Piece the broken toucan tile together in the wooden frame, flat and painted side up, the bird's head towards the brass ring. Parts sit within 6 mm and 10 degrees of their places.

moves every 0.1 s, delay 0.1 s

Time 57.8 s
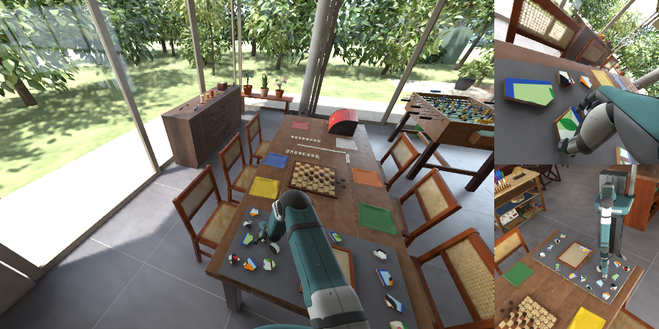C538 R523741393504600502480498598039t515509625i515583626m506543575e535606334

R500500500500502501500t501510499i501491499m500500497
R501500500500506505500t501511499i501489499m500500497
R501500500499512509500t500511499i500489499m500500497
R501500499499519514500m500500497
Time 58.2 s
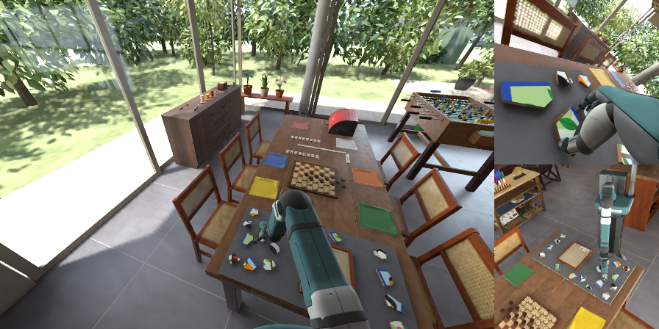C538 R524741393499600502487498599037t515511624i515582625m506544571e536606334

R502500498500523518500i501488499m500500497
R502501497502525520500
R502501497504525521500m500500497
R502502496506524522500
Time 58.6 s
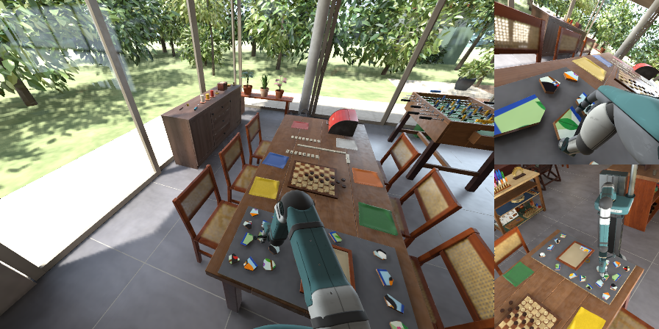C538 R523741392474596508521498598035t514512624i515581625m506544567e537607335

R502502496508523522500t502512499i500490499m500500497
R502503496509519520500
R501502497509514516500t502509499i501493499
R501502498505507509500t500502500i501497500m500500501
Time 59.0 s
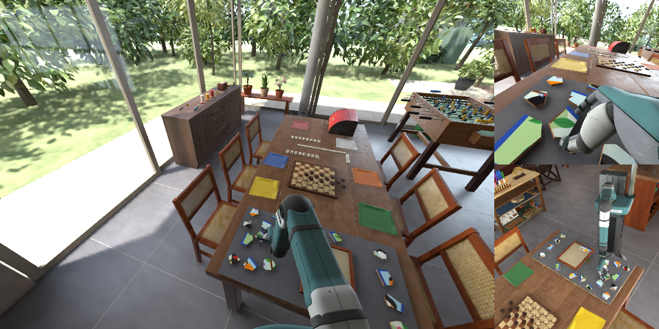C538 R523741391452583529550499587031t515515624i515578625m506544564e538612335

R500501500502502503500t499498500i501501500
Rt499496500i500503500
R500500500t499494500i500505500
R501500500500500500500t500488500i500510500m500500504
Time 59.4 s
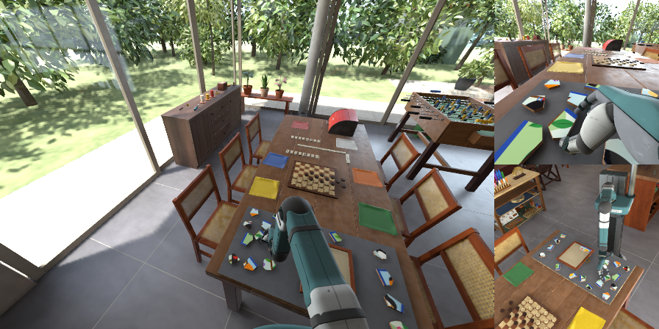C538 R522741391449579533553499585034t515513624i515580625m506544565e538615336

Rt500488500i500508500m500500506
Rt500490500m500500506
R500500500t500498500m500500505
Rt500503500
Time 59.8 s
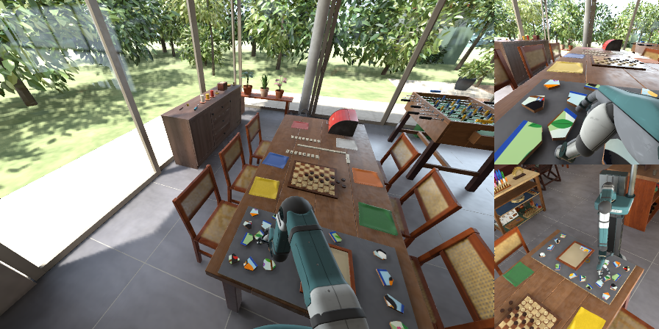C538 R523741391449579533553499585051t515500624i515589625m506543571e538615336

Rm500500502
R500499500
R500497500t500506500i500493500
R500489500500498498500t500502500i500498500
R499483500500495494500t500506500i500494500m500500499
